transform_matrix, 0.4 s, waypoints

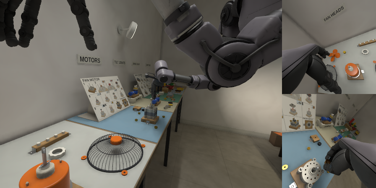R 333 -491 163, 0 -1 -100, -1 -100 1, 12, tips 15 32 124, 22 59 125, 5 59 125, -12 43 56, -28 40 51. L 603 157 394, 0 0 -100, -100 0 0, 96, tips 15 12 123, 26 -105 124, 5 -106 125, -16 -106 122, -40 -102 103. Base. Camera 468 399 360, -5 -98 -20, -100 4 5
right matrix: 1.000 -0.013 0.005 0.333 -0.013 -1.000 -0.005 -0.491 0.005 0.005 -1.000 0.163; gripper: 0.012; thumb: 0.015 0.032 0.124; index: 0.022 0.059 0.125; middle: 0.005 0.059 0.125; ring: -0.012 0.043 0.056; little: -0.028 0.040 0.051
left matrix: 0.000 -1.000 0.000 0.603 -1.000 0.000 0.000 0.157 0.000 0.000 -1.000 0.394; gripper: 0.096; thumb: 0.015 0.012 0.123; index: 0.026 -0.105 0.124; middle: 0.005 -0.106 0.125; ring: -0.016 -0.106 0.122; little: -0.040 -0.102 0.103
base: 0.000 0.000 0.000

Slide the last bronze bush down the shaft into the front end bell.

right matrix: 0.995 0.101 0.003 0.341 0.101 -0.995 0.000 -0.463 0.003 0.001 -1.000 0.168; gripper: 0.000; thumb: 0.016 0.044 0.121; index: 0.022 0.054 0.124; middle: 0.005 0.052 0.122; ring: -0.012 0.044 0.056; little: -0.027 0.039 0.051
left matrix: 0.000 -1.000 0.000 0.602 -1.000 0.000 0.000 0.157 0.000 0.000 -1.000 0.394
